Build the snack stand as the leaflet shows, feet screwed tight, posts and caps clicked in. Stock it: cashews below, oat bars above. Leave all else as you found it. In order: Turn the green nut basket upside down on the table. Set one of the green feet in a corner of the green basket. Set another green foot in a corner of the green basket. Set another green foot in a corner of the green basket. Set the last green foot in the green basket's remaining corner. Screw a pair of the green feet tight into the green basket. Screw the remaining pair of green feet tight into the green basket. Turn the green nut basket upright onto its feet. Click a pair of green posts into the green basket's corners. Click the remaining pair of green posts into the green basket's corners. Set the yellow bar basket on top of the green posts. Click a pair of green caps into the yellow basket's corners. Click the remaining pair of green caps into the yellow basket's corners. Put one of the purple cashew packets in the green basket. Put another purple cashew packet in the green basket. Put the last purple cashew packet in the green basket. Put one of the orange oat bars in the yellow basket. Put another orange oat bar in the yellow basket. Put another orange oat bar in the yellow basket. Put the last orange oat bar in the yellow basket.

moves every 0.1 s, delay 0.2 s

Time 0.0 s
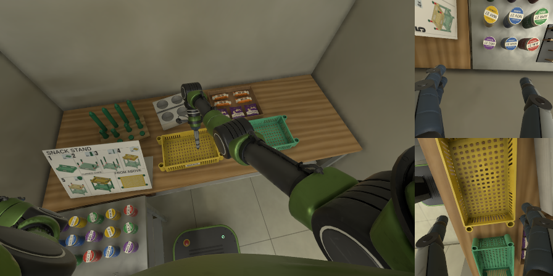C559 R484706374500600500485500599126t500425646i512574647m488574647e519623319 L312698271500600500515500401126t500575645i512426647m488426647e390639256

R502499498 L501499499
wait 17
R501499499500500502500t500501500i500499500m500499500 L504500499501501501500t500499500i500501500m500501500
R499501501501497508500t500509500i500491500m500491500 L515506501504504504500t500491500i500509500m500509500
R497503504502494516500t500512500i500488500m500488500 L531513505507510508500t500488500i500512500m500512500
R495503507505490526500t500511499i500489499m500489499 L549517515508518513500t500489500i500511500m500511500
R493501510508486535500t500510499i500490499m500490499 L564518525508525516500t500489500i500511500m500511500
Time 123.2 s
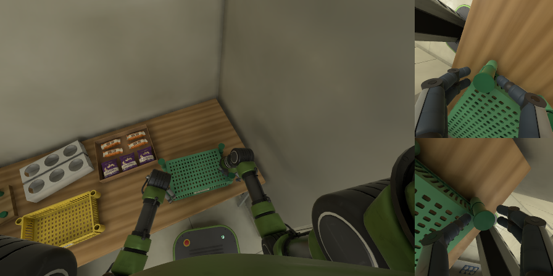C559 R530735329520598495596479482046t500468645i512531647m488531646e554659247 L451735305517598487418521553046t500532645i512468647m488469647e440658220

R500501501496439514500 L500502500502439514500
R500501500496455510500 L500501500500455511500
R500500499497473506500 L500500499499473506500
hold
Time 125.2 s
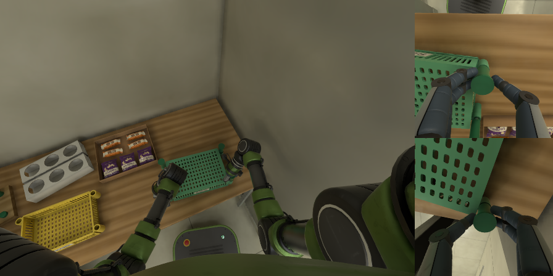C559 R530736329500600500574500567023t500480646i512519647m488520646e552660257 L450736305500600500405500468022t500520645i512482647m488480647e442660231

Rt500509497i500493498m500495499 Lt500470483i500526487m500525488
R499500499500506500500t500527488i500481492m500483493 L500500500500505500500t500460472i500535480m500534481
R499500499500517500500t500538477i500470486m500473486 L500499500500516500500t500464476i500532483m500532483
R500500499500531500500t500532482i500474488m500476488 L500499500500530500500t500469482i500528487m500527487
R500500499500544500500t500529484m500477489 L500499499500544500500t500473486i500524489m500524489
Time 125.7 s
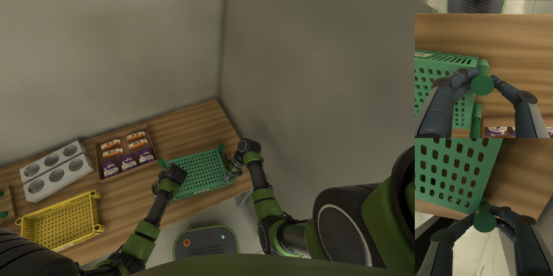C559 R530736329500600500576500565018t500483645i512517646m488518647e552660256 L450736305500600500405500470016t500516644i512484646m488482646e441659230

R500499499500549500500 L500499499501549500500
R500499499500547500500t500530483i500473487m500475488 L500500499501547500500t500471484i500526488m500526488
R499499500500536501500t500534479i500470485m500472486 L500499499501536501500t500468481i500529486m500529486
R500499500500522501500t500530483i500473488m500475488 L500499500501522501500
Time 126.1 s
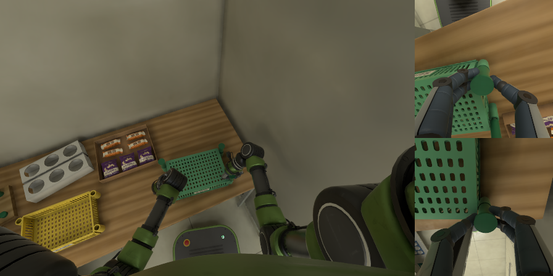C559 R529736329501600500597499525017t500483644i512517646m488518646e553660249 L450736305500600500401501515017t500517644i512484646m488482646e438659223

Rt500528485i500475489m500476489
R500499500t500530483i500473487m500475488 Lt500465477i500532483m500532483
Rt500534480i500470485m500472486 Lt500463475i500533482m500533482
Rt500537476i500467483m500469483
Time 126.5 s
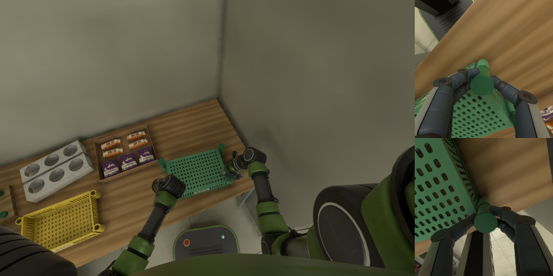C559 R530736329500600499600500500017t500483644i512517646m488518646e553659246 L450736305500600500408500539017t500517644i512484646m488483646e437658220

R500499499500501500500t500538474i500466481m500467482 L500500498500501500500
R500501499500506500500 L500501498500508500500
R500503499500513500500 L501503499500516500500
R500505499500519500500 L501505499500522500500
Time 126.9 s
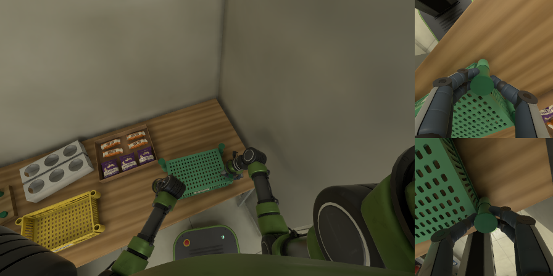C559 R530736329500600499600500498016t500484644i512517646m488517646e553659245 L450736305500600500409500541016t500516644i512484646m488483646e437658220

R500506499500521500500 L501506499500524500500
R500506499500522501500 L501506499500525501500
R500506499500522501500 L501505499500525501500
R500505499500523501500 L501504499500518501500
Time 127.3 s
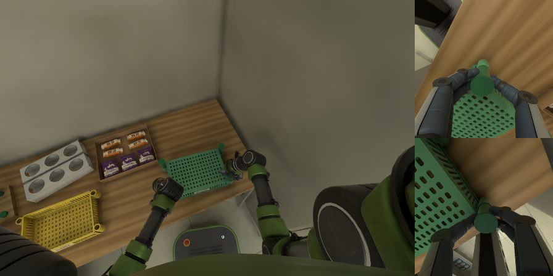C559 R530736330501600500597499478016t500484644i512517646m488518646e553659244 L450737306500600500421500561016t500517643i512484646m488483646e437658218

R500505498500522501500 L501504499500511500500
R500505498500516500500
hold
Rt500537476i500466482
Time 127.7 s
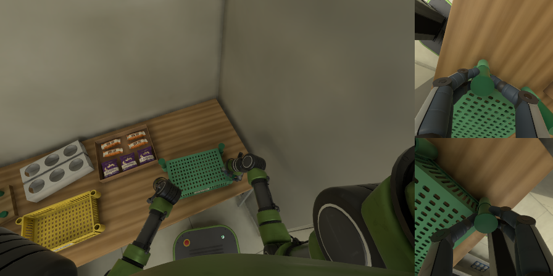C559 R530736330500600500590500457016t500484644i512517646m488518646e554659240 L450737306500600500431500572016t500517643i512484646m488483645e436657215

hold
hold
R500504498499503501500
R501505498499510501500
R501505498499516501500 L501505499
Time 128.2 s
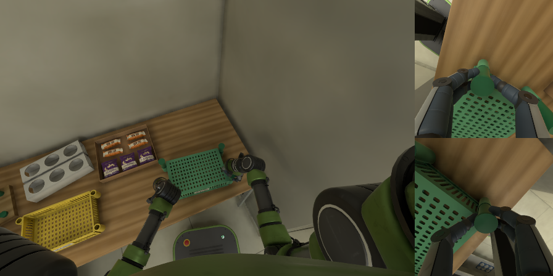C559 R530736330501600500589499454016t500484644i512517646m488518646e554659239 L450737306500600500431500572016t500517643i512484646m488483645e436657215

R500505498500515501500
Ri500467483m500465481
hold
hold
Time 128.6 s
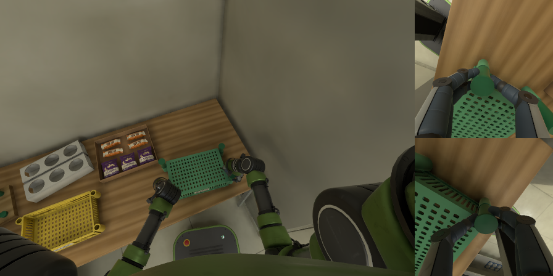C559 R530736330501600500583500444016t500484644i512516646m488519646e554658238 L450737306500600500431500572016t500517643i512484646m488483645e436657215

hold
R499503497t500529484i500475489m500472487 L501503499t500471484i500526488m500525489
R499502497t500511496i500491497m500490497 L501502499t500489496i500509497m500509497
Rt500499500i500501500m500500501 Lt500501500i500499500m500499500
R499502498t500498500i500502500m500501500 Lt500501500i500498500m500498500
Rt500497500i500503500m500502500 L500502498t500502500i500497500m500496500
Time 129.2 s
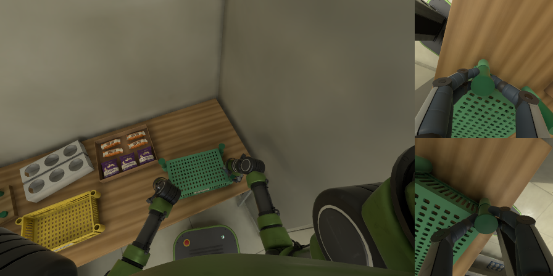C559 R530736330500600500582500443019t500483644i512517646m488520646e554658237 L450736306500600500431500572019t500519644i512483646m488483646e436657215

Rt500496500i500504500m500503499 Lt500503500i500496500m500496500
R500501498500501500500t500486501i500514501m500512500 Lt500513501i500485500m500487501
R500498499i500516500m500511500 L500498499t500515501i500487500
R500490499i500511500m500507500 L500491499t500509501
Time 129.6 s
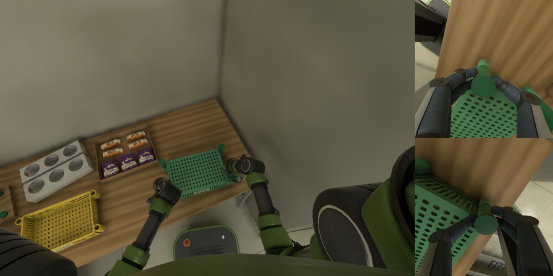C559 R530737329500600500581500442031t500477644i512523646m488525646e554658237 L451737305500600500432500573031t500525644i512477646m488477646e436657214

R500481500500499500500i500503500m500502500 L500482500501499500500i500497500
R499472502502492497500 L499474501502492498500
R497467505505483493500 L497470503505482495500
R494468511509469488500 L494474506508468492500
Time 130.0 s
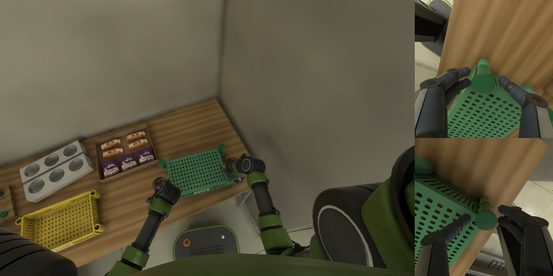C559 R530732330500600500582500443048t500468645i512533646m488532646e555658236 L450733305500600501431500572048t500534645i512468646m488469647e435657213

R491473516513457483500 L492480509511457489500
R491478519516448480500 L491485511513448487500
R491482520518443480500 L492488513515443485500
R493485520519442481500 L494490514517441485500
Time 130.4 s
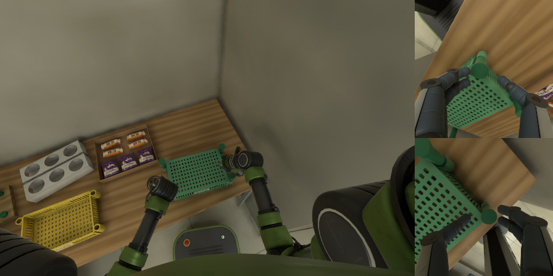C559 R528723335514598516597490480048t500468645i512532647m488532646e556658238 L449725308509599513408503538048t500534645i512468646m488468647e436656213

R494488519520441481500 L496491514519441486500
R495490518520440482500 L498492514520441487500
R497492517520440483500 L500492514521441488500
R497494516519440483500 L502493515521441488500
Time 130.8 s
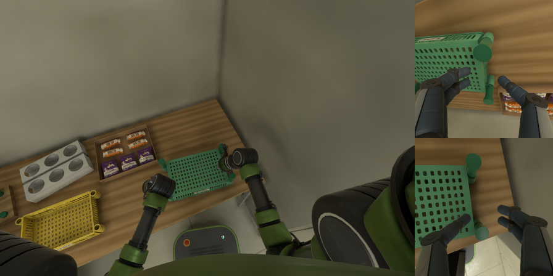C559 R526718342513588546587467537048t500468645i512532647m488532646e556659239 L447722314507592539404518476048t500534645i512468646m488468647e437657214

R498495515519440484500 L503494515521441488500
R498496514519439484500 L504495515521440488500
R498497513519439484500 L505495515521440488500
R498498512518439484500 L506496515521440489500
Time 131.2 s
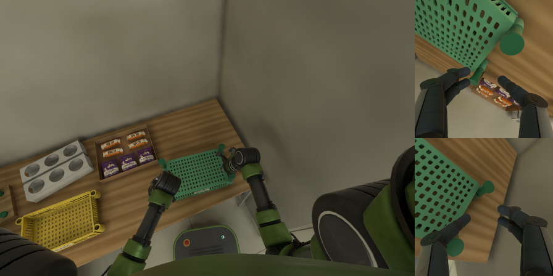C559 R525716348490575566540443571048t500468645i512532647m488532646e555659239 L448720319486580558440540430048t500534645i512468646m488468647e437658219

R497498511517439484500 L505496515520440489500
R497498510516438484500 L505496515519440489500
R496499509515438483500 L503496515519439488500
R496499509514438483500 L502497514517439488500
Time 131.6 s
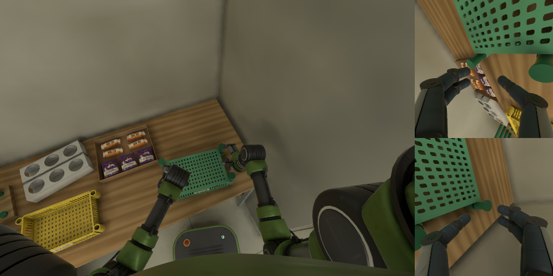C559 R523716352457566561480427565048t500468645i512532647m488532646e553659243 L448719325456570556498562421048t500534645i512468646m488468647e440659228

R495499508513438482500 L500497514516439488500
R494499508512438482500 L499497514515439487500
R493499508511438482500 L497497514514439487500
R493499509511438481500 L494497514513439486500
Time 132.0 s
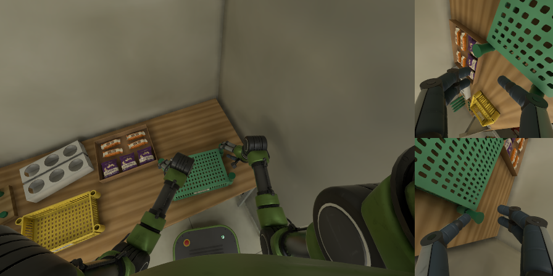C559 R521716354436569534434428523048t500468645i512532647m488532646e552660253 L448718329435569531552571452048t500534645i512468646m488468647e445660239

R492499510510438481500 L492497515512438486500
R492499511510438480500 L489498516512438485500
R492499513509438480500 L488498518511438485500
R493500516509438480500 L486498520511439484500
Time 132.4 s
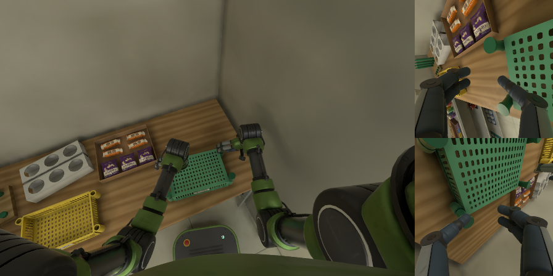C559 R518716357440580498425444464048t500468645i512532647m488532646e550659265 L446717333437577496577564508048t500534645i512468646m488468647e447658250

R494500519508438480500 L484498521511440484500
R495501523509439480500 L483498523512441484500
R497504526509442480500 L484501524512444484500
R499510524508451484500 L487508521511453486500
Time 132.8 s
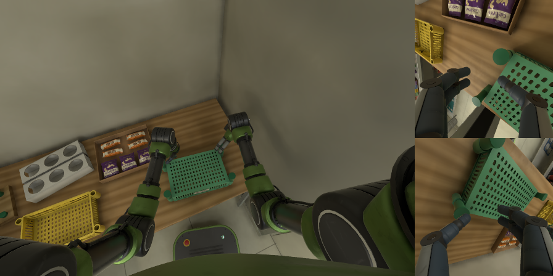C559 R517716362470592475457463417048t500468645i512532647m488532646e546656277 L442717339463588471562546564048t500534645i512468646m488468647e445657257

R500517519506462487500 L490515517509464489500
R501522512504476492500 L494521509506478493500
R501523505 L497521504
R501517501 L500516500
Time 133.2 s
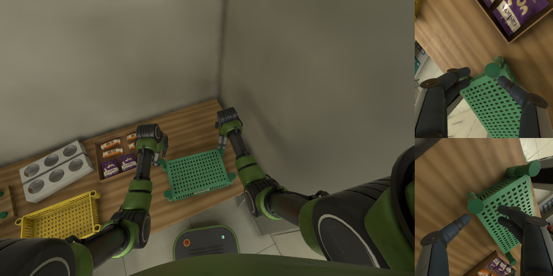C559 R517721369498596473495473404048t500468645i512532647m488532646e543653284 L439721345490595470532532589048t500534645i512468646m488468647e443656260

hold
hold
hold
hold
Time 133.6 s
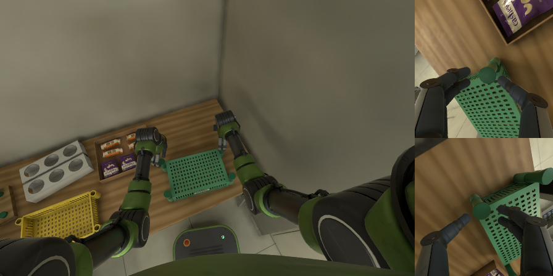C559 R517725369500597474499474403048t500468645i512532647m488532646e542653285 L439726346492595471529531591048t500534645i512468646m488468647e442656260

R501503499 L500503500
R502507500 L500507500
R503514500500499500500 L501514501500499501500
R504519501t500503500i500496500m500496500 L501518502t500496500i500504500m500504500
R503519500t500504500i500495500m500495500 L502518502500499501500m500505500
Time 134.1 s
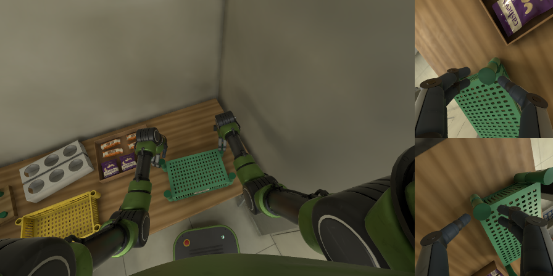C559 R518727370500597474499474403048t500468645i512532647m488532646e543653285 L439727346491595471529531591048t500534645i512468646m488468647e442656261

R503515500500499500500t500504500i500495500 L501514502t500495500i500504500m500505500
Rt500504500i500495500m500495500 L501509500t500495500i500504500m500505500
R501504499t500504500i500495500m500495500 Lt500496500i500504500m500505500
Rt500504500i500495500m500495500 Lt500496500i500504500m500505500
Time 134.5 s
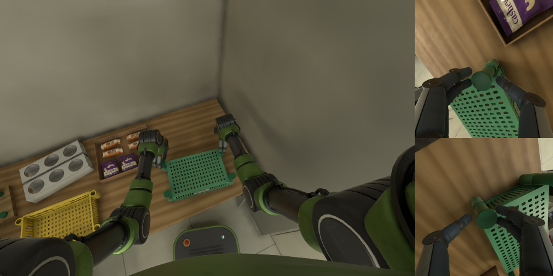C559 R519733370500597474500474403039t500471645i512527647m488528646e542652287 L439733347491595470528531591040t500529645i512472646m488473646e442656262

Rt500504500i500495500m500495500 Lt500496500i500504500m500505500
Rt500504500i500495500m500495500 Lt500496500i500504500m500505500
Rt500504500i500495500m500495500 Lt500496500i500504500m500505500
Rt500504500i500495500m500495500 Lt500496500i500504500m500505500
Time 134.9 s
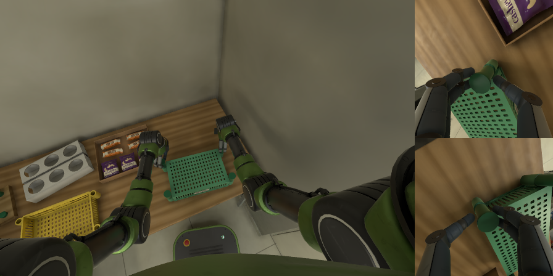C559 R519734370500597474500474403029t500476645i512521647m488522647e542652287 L439733347491595470528531591029t500524645i512477646m488478647e443656262

R500499500500502500500t500504500i500495500m500501500 L500499500500502500500t500501501i500504501m500500499
R501499499500514500500t500503499i500497499m500497499 L501499499500514500500t500499500i500499500m500501499
R502499499500530500500t500511495i500491496m500489496 L502499498500529500500t500491497i500505498m500508497
R503499498500549500500t500519492i500485494m500483494 L502500497500548500500t500482492i500512495m500515495
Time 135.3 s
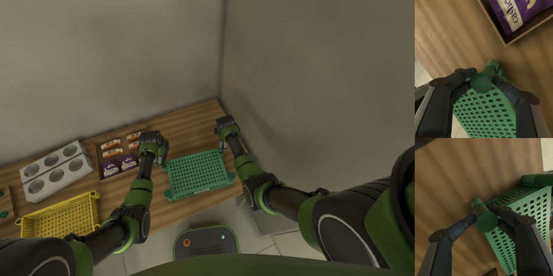C559 R519734370500597474499474403023t500479645i512518647m488521647e542652287 L439733347490595471529531591026t500523646i512480647m488480647e442656262

R503499498500563500500t500514494i500488495m500487495 L503500496500563500500t500477489i500517493m500519493
R503499498500572500500t500514495m500486496 L503499496500572500500t500478490i500516494
R503499498500577500500t500515494i500487495m500485495 L502499496500576500500t500480491
R503499497500578499500t500517493i500485494m500484494 L501499496500577500500t500480492
